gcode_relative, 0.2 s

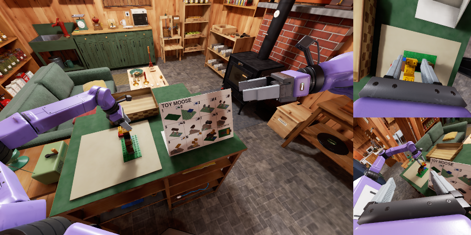R 490 -105 1314, -1 94 -33, 95 -10 -30, 94. L 543 374 1000, 17 -25 -95, -83 -56 0, 48. Base. Camera 131 18 1522, 70 15 -70, 21 -98 0

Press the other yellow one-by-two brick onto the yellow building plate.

T2 G91 G1 X-20.2 Y11.5 Z19.5 A4.2 B-2.3 C0.4 S53.4
